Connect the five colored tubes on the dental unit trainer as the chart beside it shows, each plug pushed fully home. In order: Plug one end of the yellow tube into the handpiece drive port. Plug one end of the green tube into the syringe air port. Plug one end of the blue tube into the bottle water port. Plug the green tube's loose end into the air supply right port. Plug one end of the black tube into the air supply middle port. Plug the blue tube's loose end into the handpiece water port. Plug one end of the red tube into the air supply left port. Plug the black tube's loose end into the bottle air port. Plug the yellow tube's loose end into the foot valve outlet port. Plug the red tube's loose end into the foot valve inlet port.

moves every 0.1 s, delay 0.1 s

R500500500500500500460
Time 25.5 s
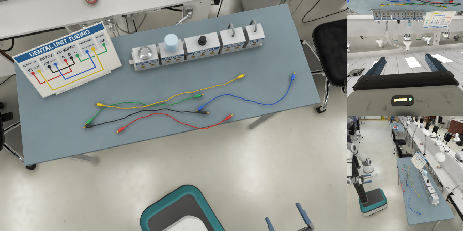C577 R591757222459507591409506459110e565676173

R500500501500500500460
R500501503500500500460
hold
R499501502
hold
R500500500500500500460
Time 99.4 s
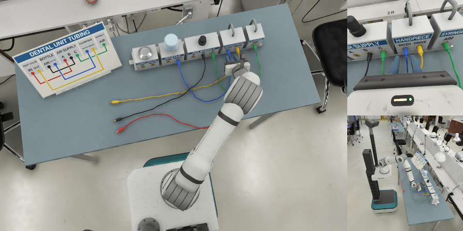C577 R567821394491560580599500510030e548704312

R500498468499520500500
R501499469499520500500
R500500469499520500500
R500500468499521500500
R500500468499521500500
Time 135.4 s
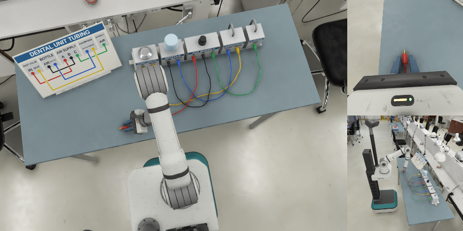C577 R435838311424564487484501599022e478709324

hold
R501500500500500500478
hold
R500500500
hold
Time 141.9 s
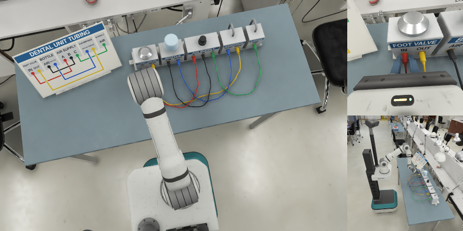C577 R458828383484563576598500521021e474702318

R501489492500501500511
R503479484
R505471477500500500522
R507465472
R507463469500500501510
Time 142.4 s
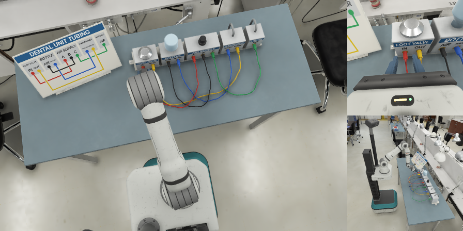C577 R460817375484563576598500521043e476691310

R507465469
R506470472500500500500
R505478479
R503486486
R502493494
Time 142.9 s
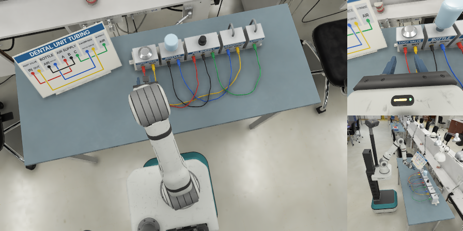C577 R462804362484563576598500521049e480678296

hold
R500500500
hold
hold
hold
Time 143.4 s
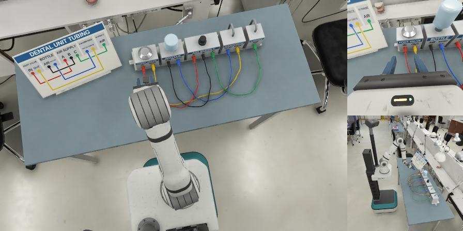C577 R463803361484563576598500521049e480677295

hold
hold
hold
hold
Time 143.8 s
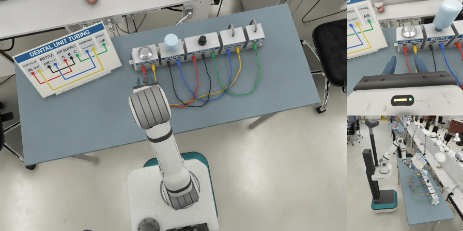C577 R462803361484563576598500521049e480677295

hold
hold
hold
hold
R500500500
done
